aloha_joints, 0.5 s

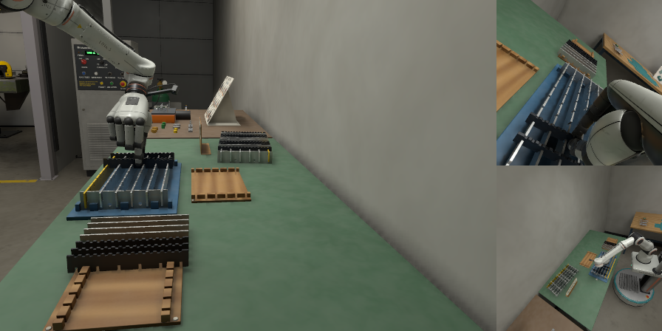R joints -37 40 81 -62 116 110, 538 228 70, -4 -8 -100, -27 -96 9, 0, tips 21 56 175, 23 76 178, 9 64 89, -14 61 79, -31 60 72. Torso joints 524. Base. Camera 482 -863 344, 33 91 -26, 94 -34 2
[-0.647, 0.702, 1.412, -1.078, 2.022, 1.914, 0.00, 0.021, 0.056, 0.175, 0.023, 0.076, 0.178, 0.009, 0.064, 0.089, -0.014, 0.061, 0.079, -0.031, 0.060, 0.072, 0.524, 0.000, 0.000, 0.000]

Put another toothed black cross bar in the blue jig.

[-0.655, 0.698, 1.437, -1.064, 1.981, 1.963, 0.00, 0.024, 0.069, 0.171, 0.025, 0.062, 0.173, 0.009, 0.064, 0.089, -0.015, 0.061, 0.079, -0.031, 0.060, 0.072, 0.524, 0.000, 0.000, 0.000]
